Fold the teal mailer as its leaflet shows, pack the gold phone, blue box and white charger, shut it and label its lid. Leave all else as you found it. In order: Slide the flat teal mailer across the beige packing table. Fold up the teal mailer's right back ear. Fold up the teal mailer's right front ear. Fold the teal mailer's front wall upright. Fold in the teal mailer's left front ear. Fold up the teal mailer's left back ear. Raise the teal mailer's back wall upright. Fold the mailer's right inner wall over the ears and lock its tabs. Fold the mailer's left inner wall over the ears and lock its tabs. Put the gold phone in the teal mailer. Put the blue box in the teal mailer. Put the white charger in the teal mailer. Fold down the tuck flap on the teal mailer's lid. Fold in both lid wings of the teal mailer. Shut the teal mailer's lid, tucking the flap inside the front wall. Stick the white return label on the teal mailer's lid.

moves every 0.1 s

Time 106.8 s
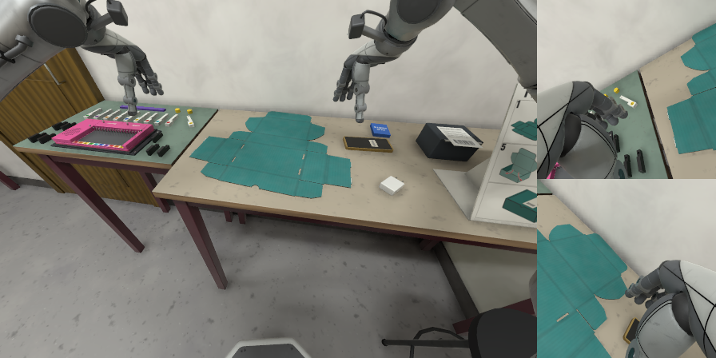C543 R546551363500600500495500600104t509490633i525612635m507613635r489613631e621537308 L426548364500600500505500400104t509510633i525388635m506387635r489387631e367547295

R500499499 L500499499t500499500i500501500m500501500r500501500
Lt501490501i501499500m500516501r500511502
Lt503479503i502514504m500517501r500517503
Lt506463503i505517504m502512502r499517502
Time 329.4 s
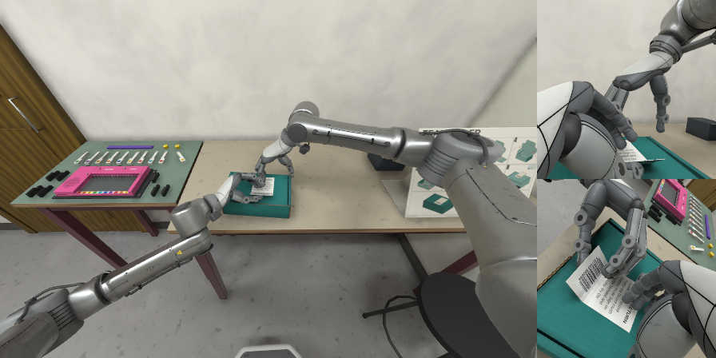C543 R506620375518598503402518509084t510501634i526601636m507601635r489602631e595564325 L491620357583551524495550414024t515470634i525430635m507429635r489429631e383625267

Rm499503501
R502507499 L500497496
hold
Ri498502499
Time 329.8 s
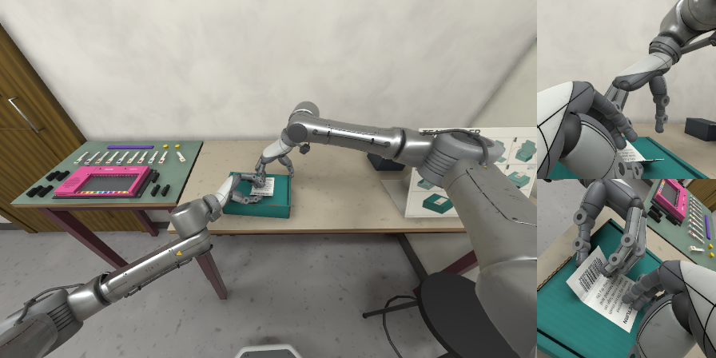C543 R506620375518598503402518509083t510501634i525600636m507601636r489602631e595564326 L491620357583550524495550414024t515469634i525430635m507429635r489429631e383625267

L500498497
L500498497
L500499498t500500499
L501500499t500499500
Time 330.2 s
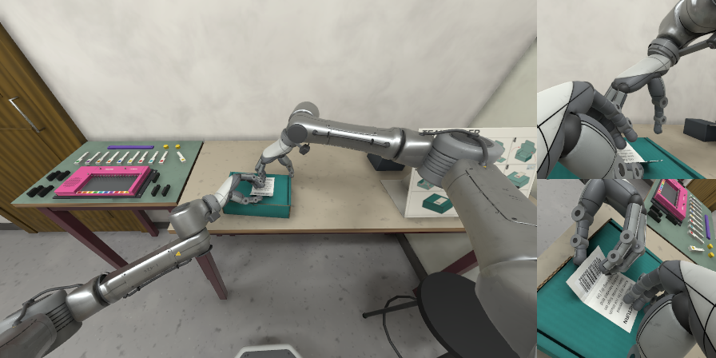C543 R506620375518598503402518509084t510501634i524601635m506601635r489602631e595564326 L491620356583550524494550414025t515470634i525430635m507429635r489429631e383625267

hold
Ri500501500
L500500501
L499499498
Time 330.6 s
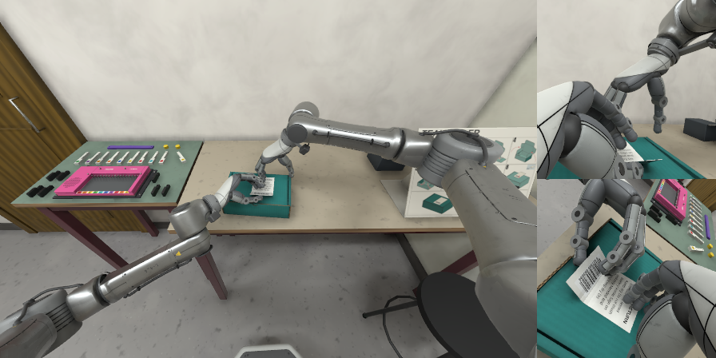C543 R506620375518598503402518509084t510501634i524601635m507601635r489602631e595564326 L491620356583550524494550414024t515469634i525430635m507429635r489429631e383625267

Ri500501500 L499498487
L499498481
Ri500501500 L499498487
hold
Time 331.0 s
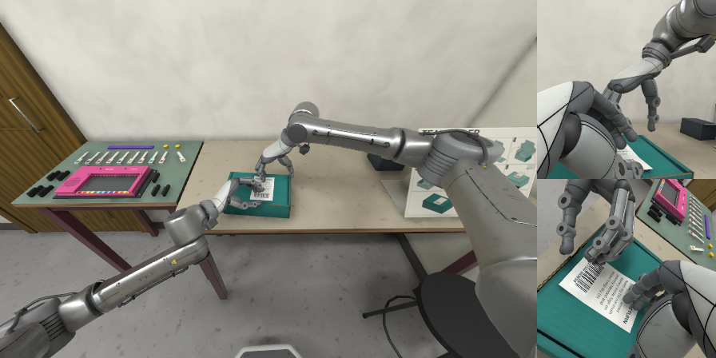C543 R506620375518598503402518509084t510501634i524601635m507601635r489602631e595564326 L490619351583550524495550414024t515469634i525430635m507429635r489429631e382626263

Ri501501500
hold
Rm499503501
R503506498 L499499500t500501500i500499501m500499500r500499500
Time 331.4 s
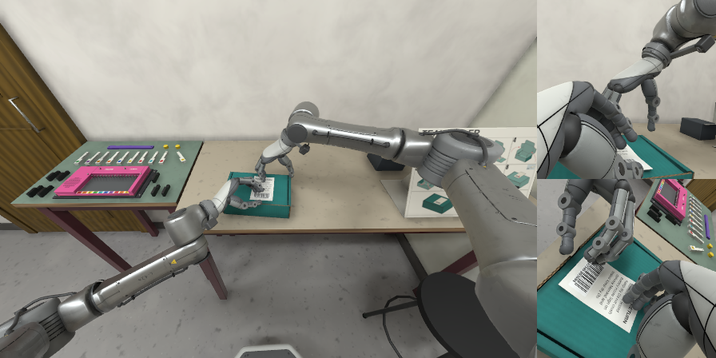C543 R506620375518598503402518509084t510501634i525601635m507601635r489602631e595564326 L490619351583550524494550414024t515469634i525430635m507429635r489429631e382626263

R501497486 L486491496t499504500i500495501m500495500r500495500
R500486471e506487499 L470479491t499508500i500492500m500492500r500492500
R498494472 L460470487t498510500i500490500m500490500r500490500
R499513483i500499500m501498499 L458468486t498511500i500489500m500490500r500490500
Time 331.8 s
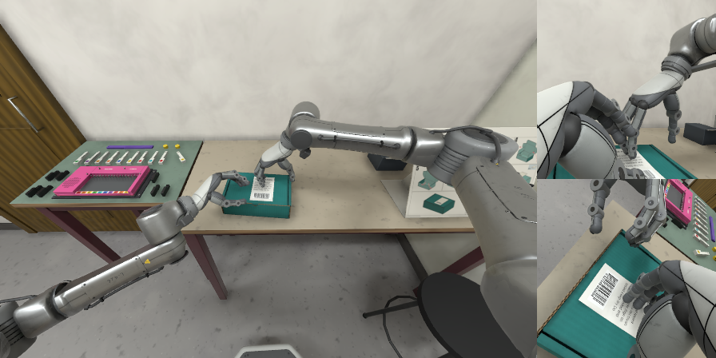C543 R506619366521598503403520510085t510501634i525602635m506604636r489602631e598561324 L477609347583550524495550414043t514479634i525420636m507420636r489419632e371617259

R500517494m501497499 L472480492t498510500i500490500m500490500r500490500
R502508499499499499500 L492494498
R503508502
R503508503
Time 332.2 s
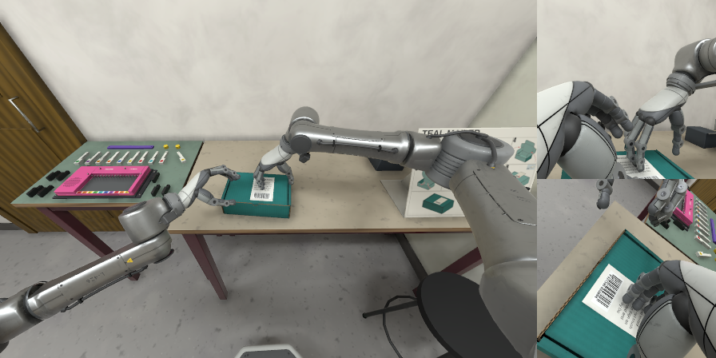C543 R505620366519598503402518509083t510501634i526600635m507600635r489602631e598564325 L472606346583550524494550414059t512487634i525412636m507412636r489411632e365611256

R502498488
R501486469
R499494470
R500513483
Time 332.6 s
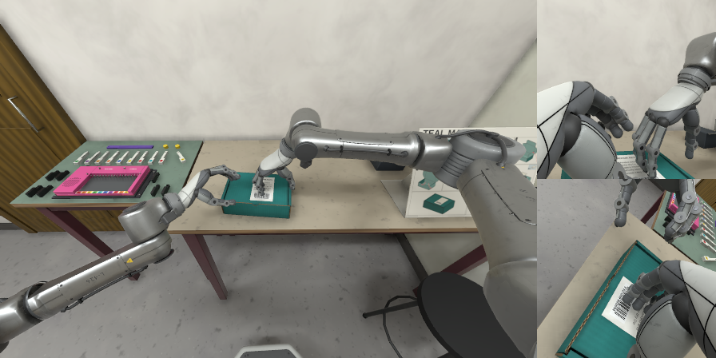C543 R505619356521598503403521509083t510501634i525601635m507601635r489602631e601563323 L473606346583550524494550414059t512487634i525412636m507411636r489411632e365611256

R500516494
hold
R502509500
R502510500i501503500m500502500
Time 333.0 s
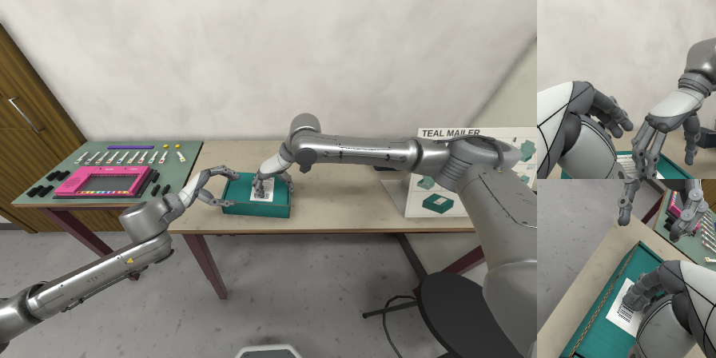C543 R504621357519598503402518509081t510501634i525598635m507599635r489602631e601565323 L472607346583550524494550414059t512487634i525412636m507411636r489411632e365612256

R503493500
R505471499
R516462495
R532470488i500499500e527476486
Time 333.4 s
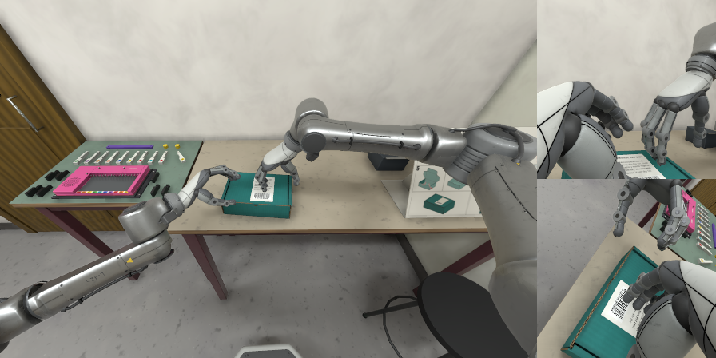C543 R510610354521598503403521509084t510501634i525602635m507601635r489602631e604559321 L473607346583550524494550414059t512487634i525412636m507411636r489411632e365611255

R542479485
R543481486
R542482488
R539482489
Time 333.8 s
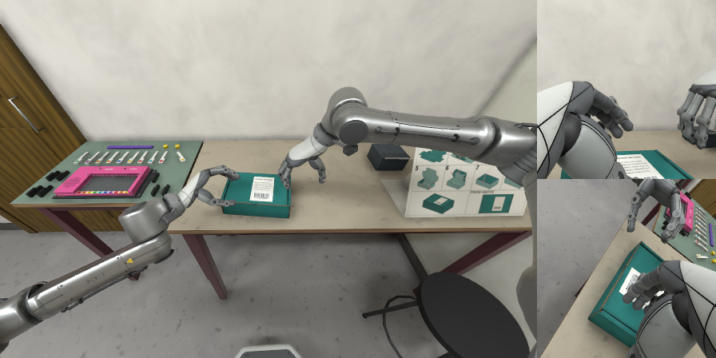C543 R527603349521598503403521509084t510501634i525601635m507601635r489602631e619551312 L472607346583550524494550414059t512487634i525412636m507411636r489411632e365612255

R526488491
R511494496
hold
hold
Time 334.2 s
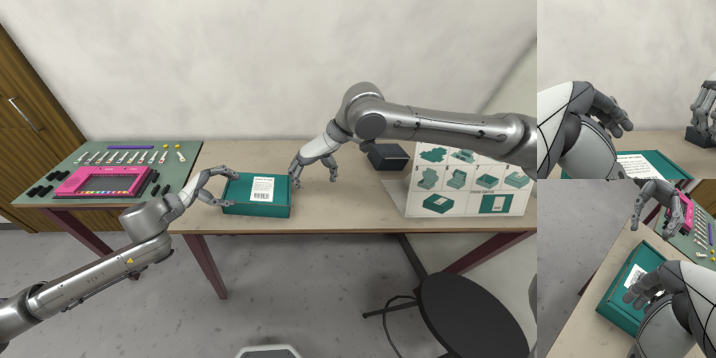C543 R532601348521598503403521509084t510501634i525601635m507601635r489602631e624549307 L472607346583550524494550414059t512487634i525412636m507411636r489411632e365612256

hold
hold
hold
hold
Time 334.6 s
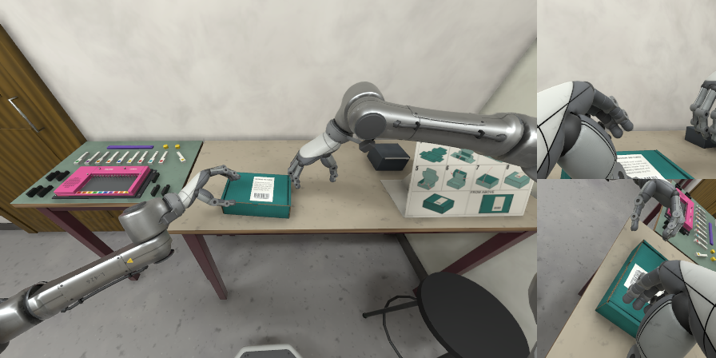C543 R532600348521598502403521509084t510501634i525601635m507601635r489602631e624549307 L472606346583550524494550414059t512487634i525412636m507411636r489411632e365612256

hold
R500500499
hold
hold
